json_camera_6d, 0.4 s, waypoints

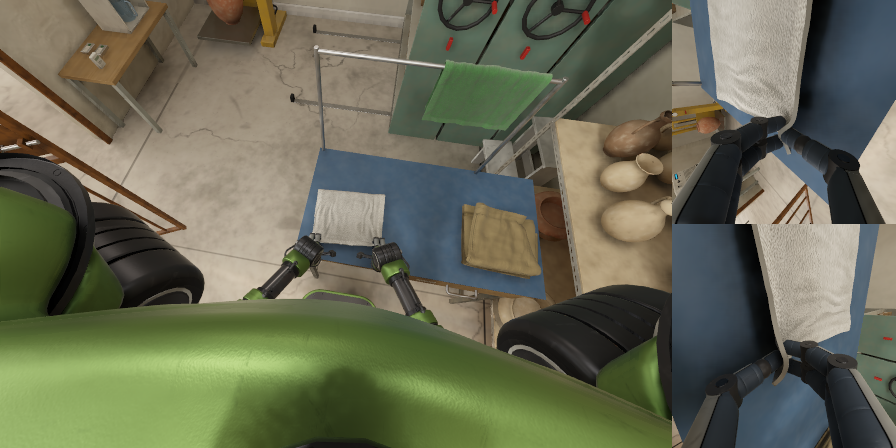R 164 82 1005, 5 -37 93, 6 -93 -37, 0, tips 0 -8 143, 12 7 145, -12 6 145. L -80 66 1011, 4 -37 93, -5 93 37, 0, tips 0 5 142, 12 -6 145, -12 -7 145. Base. Camera 1806, 0 -35 -93
{"right": {"position": [0.164, 0.082, 1.005], "rotation": [-0.997, -0.075, 0.025, 0.061, -0.926, -0.372], "gripper": 0.000, "thumb": [0.000, -0.008, 0.143], "index": [0.012, 0.007, 0.145], "middle": [-0.012, 0.006, 0.145]}, "left": {"position": [-0.080, 0.066, 1.011], "rotation": [0.998, 0.066, -0.021, -0.054, 0.927, 0.372], "gripper": 0.000, "thumb": [0.000, 0.005, 0.142], "index": [0.012, -0.006, 0.145], "middle": [-0.012, -0.007, 0.145]}, "base": [0.000, 0.000, 0.000]}

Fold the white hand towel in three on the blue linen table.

{"right": {"position": [0.164, 0.090, 1.004], "rotation": [-0.997, -0.073, 0.030, 0.057, -0.929, -0.366], "gripper": 0.000, "thumb": [0.000, 0.011, 0.132], "index": [0.012, -0.009, 0.137], "middle": [-0.012, -0.010, 0.138]}, "left": {"position": [-0.080, 0.074, 1.009], "rotation": [0.998, 0.065, -0.026, -0.051, 0.929, 0.366], "gripper": 0.000, "thumb": [0.000, -0.012, 0.133], "index": [0.012, 0.008, 0.138], "middle": [-0.012, 0.008, 0.138]}, "base": [0.000, 0.000, 0.000]}
